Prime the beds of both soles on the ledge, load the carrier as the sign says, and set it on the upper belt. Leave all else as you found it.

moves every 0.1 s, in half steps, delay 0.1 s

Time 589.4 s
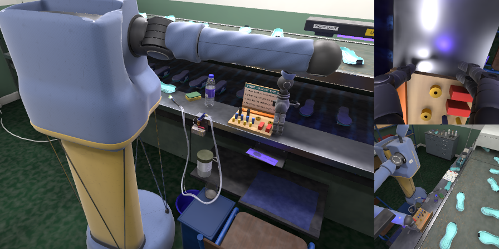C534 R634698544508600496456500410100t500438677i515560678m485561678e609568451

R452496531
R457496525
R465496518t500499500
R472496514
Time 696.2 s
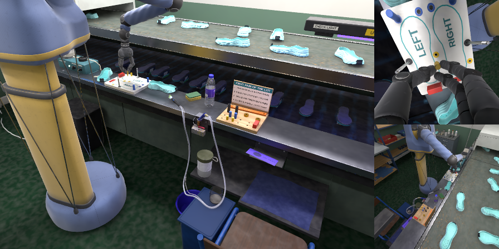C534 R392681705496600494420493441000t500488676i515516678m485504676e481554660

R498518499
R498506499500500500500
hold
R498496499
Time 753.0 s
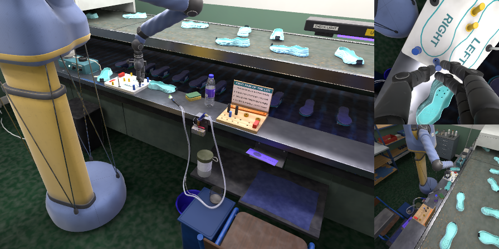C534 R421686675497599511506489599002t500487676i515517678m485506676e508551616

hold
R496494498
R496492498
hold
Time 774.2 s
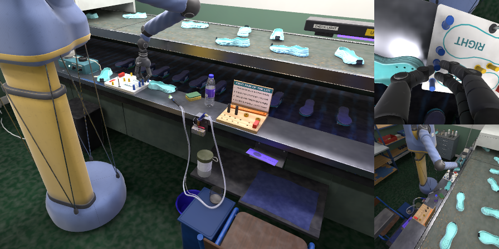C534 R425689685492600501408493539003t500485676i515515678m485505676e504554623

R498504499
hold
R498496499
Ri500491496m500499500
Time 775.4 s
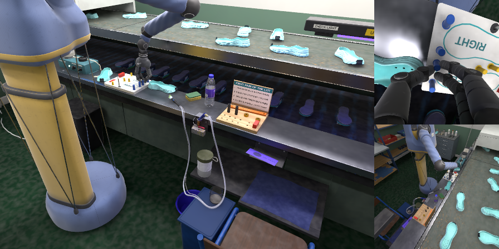C534 R425690685493600501408493539003t500485676i515516678m485504676e504554623

Rt500496499i500504499m500505500
Rt500494500i500506500m500512501
Rt500496500i500504500m500512501
Ri500501501m500510502
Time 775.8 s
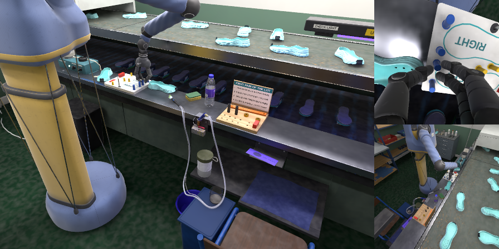C534 R425690686493600501408493539012t500480676i515520678m485510676e504554623

Rm500506501
Ri500499500
R498494499
R498484499
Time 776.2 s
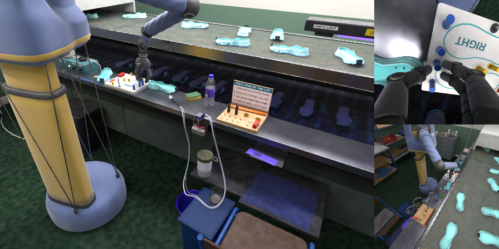C534 R425690685493600501408493539020t500478676i515521678m485520678e504554623

R498474499
R496466498
R496468498498500499500
R496476498
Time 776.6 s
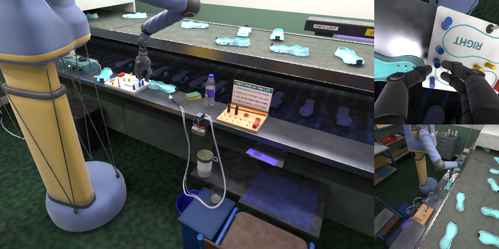C534 R425686686492600501408493539020t500478676i515521678m485520678e505552622

R498486499
hold
hold
hold
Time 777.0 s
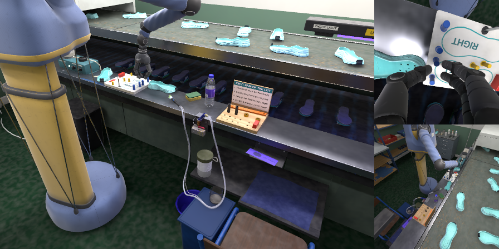C534 R425683685493600501408493539020t500478676i515521678m485520678e505551623

R500486496t500493500i500506500m500507500
R507476488
R525476461500502500500
R545484433
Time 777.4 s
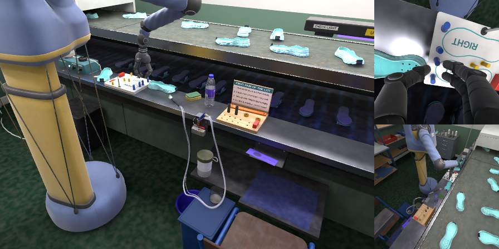C534 R426681684493600501408493539029t500473676i515525678m485525678e506549621

R563490409501502498500i500501500e541470395
R571490398501502498500e540464380
R576492393501504498500e537460370
R579492393
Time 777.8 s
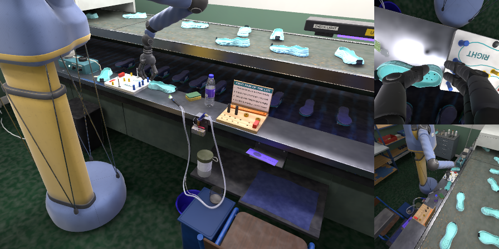C534 R438678667494600501409494540033t500471676i515527678m485527678e514544601

R581492396498502499500
R585494398498502499500
R589496403498504499500
R593494405
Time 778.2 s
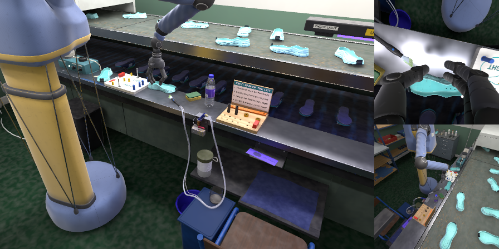C534 R456677645494600501410494542033t500471676i515527678m485527678e519535572

R595494408499502497500
R597496409501504498500
R600496413501504498500
R601496414
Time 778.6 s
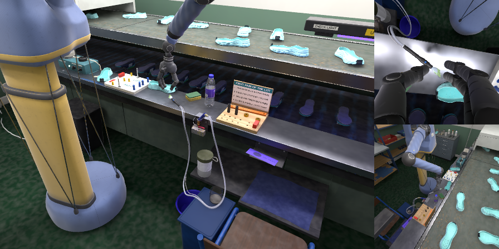C534 R476677625495600501411495544033t500471676i515527678m485527678e517525546

R605494420499502497500
R605494423499504497500
R609496425e480468437
R611496426499502497500
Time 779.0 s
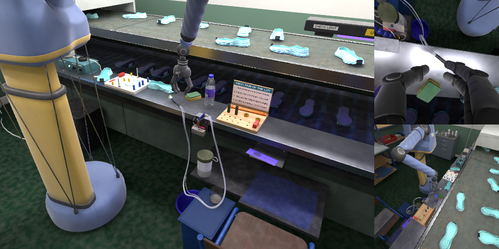C534 R498676607496600501411496546033t500471676i515527678m485527678e513516528

R612496427499504497500e485480453
R613494429e487484461
R614496432500502496500
R613496434500502496500
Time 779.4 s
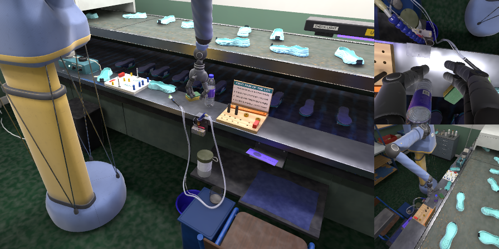C534 R522676592496600501412496548033t500471676i515527678m485527678e509511518

R612496436499504497500
R615494435
R615496435499502497500e504506505
R616496433500502496500e504512509
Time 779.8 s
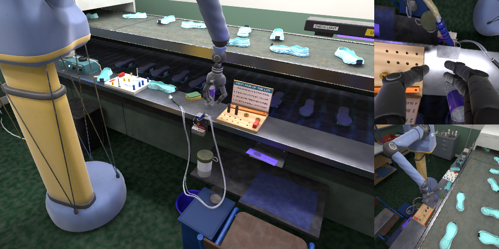C534 R547676577497600501413497550033t500471676i515527678m485527678e508508515

R616496433500504496500
R611500430
R611504433499502497500
R610506432497504496500
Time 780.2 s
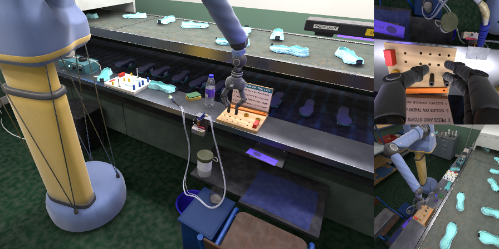C534 R572676563498600501414498552033t500471676i515527678m485527678e509510517

R603508435
R592510439500502496500
R571516452500502496500
R550522463
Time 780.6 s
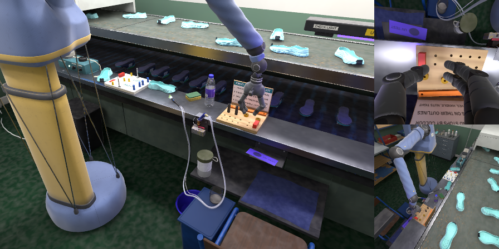C534 R594678549499600501415498553033t500471676i515527678m485527678e513516527

R524524481
R507520492
R497510501
hold
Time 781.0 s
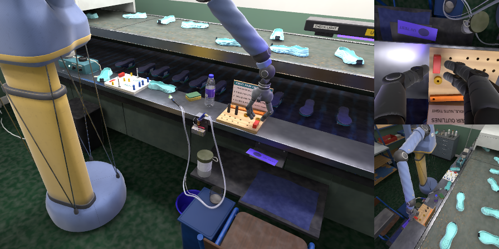C534 R602683544499600500416499554033t500471676i515527678m485527678e515522534

R496496500
hold
hold
R498506499
